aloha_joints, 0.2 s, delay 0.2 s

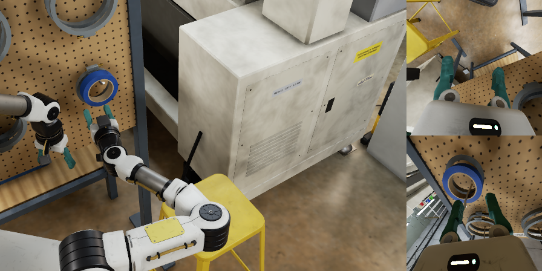R joints 64 94 82 128 -17 -31 -80, 536 -29 1043, 83 56 2, -56 83 0, 40. L joints -21 15 0 116 0 49 21, 399 49 968, 0 0 -100, 0 100 0, 72. Torso joints 638. Camera -383 -458 1945, 70 9 -71, 18 -98 5
[-0.359, 0.257, 0.006, 2.025, -0.002, 0.860, 0.365, 1.00, 1.108, 1.634, 1.432, 2.229, -0.304, -0.539, -1.392, 0.56, 0.638]

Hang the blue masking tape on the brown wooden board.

[-0.359, 0.257, 0.006, 2.025, -0.003, 0.860, 0.366, 1.00, 1.144, 1.642, 1.431, 2.255, -0.303, -0.528, -1.404, 0.56, 0.638]
